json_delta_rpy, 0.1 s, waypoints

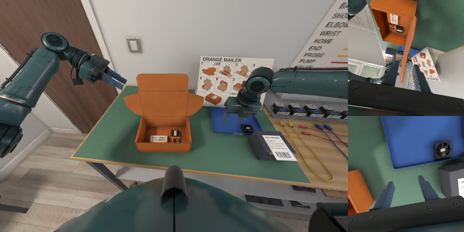R 463 -257 979, 16 -1 -99, -7 -100 0, 55. L 529 209 1120, 0 -79 -61, 100 0 -1, 32. Base. Head 0 45. Camera 111 0 1355, 71 0 -71, 0 -100 0

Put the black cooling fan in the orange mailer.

{"right": {"position": {"x": 31.9, "y": -82.2, "z": -8.1}, "rotation": {"roll": 0.0, "pitch": 0.0, "yaw": -1.5}}, "left": {"position": {"x": 0.0, "y": 0.5, "z": 0.1}, "rotation": {"roll": -0.1, "pitch": -0.1, "yaw": -0.5}}, "base": {"forward": -0.1, "left": -0.3, "turn_left": 0.0}, "head": {"pan": 0.7, "tilt": -0.6}}
